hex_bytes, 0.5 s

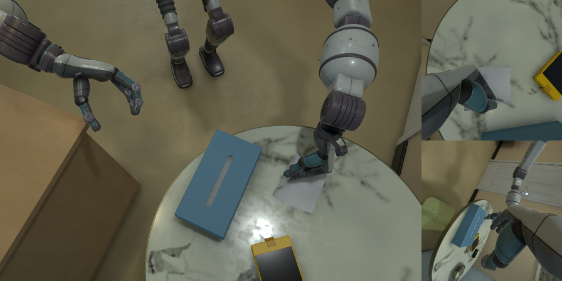R -260 692 335, 37 48 -80, 84 19 50, 78, tips 22 9 153, 30 107 155, 6 107 155. L 203 928 247, -75 61 -26, -66 -73 17, 0, tips 21 -48 154, 25 -66 156, 9 -55 83. Camera 1656, -4 93 36, 100 4 0

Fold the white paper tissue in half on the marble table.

7FE806801800800800576800800800800800800800800800800800800800800800FFB800800800800800800800800800
